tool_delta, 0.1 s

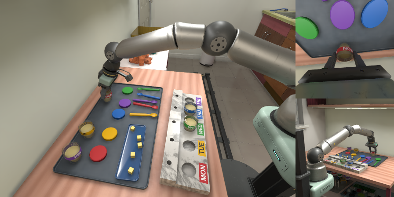R -201 436 575, -33 94 7, -22 0 -98, 52. Base. Camera 491, 0 63 77, 100 -1 0

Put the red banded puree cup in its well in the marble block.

R505509475500500500496
